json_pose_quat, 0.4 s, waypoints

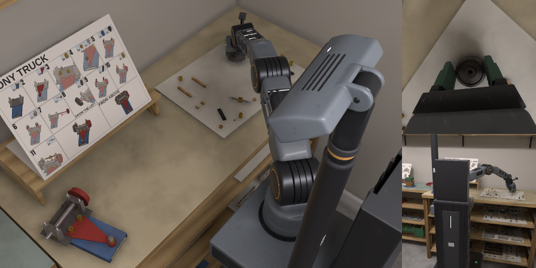R 601 -493 43, 39 -41 -82, -72 -70 1, 60. Base. Camera -187 674 1186, 42 -50 -76, -77 -64 0
{"arm": {"position": [0.601, -0.493, 0.043], "rotation": [0.119, 0.880, -0.371, 0.271], "gripper": 0.060}, "base": [0.000, 0.000, 0.000]}

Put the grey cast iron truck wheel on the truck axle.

{"arm": {"position": [0.543, -0.368, 0.110], "rotation": [0.109, 0.935, -0.282, 0.187], "gripper": 0.050}}
